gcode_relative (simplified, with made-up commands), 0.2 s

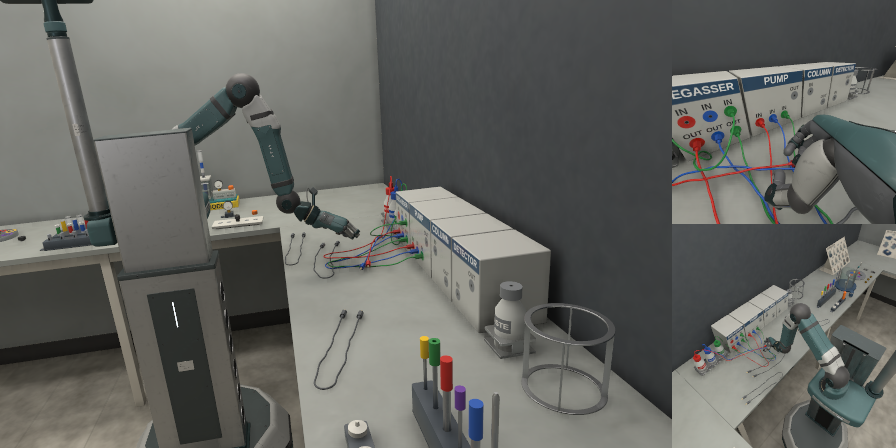R -2 -555 92, 41 -54 -74, -78 -62 2, 14, tips 17 27 107, 17 68 108, 6 43 74. Base. Camera -1425 -339 588, 95 -11 -30, -14 -99 -8

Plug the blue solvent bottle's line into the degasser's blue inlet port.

G91 G1 X-37.4 Y6.9 Z-26.5 A2.7 B1.6 C-2.2 S13.7
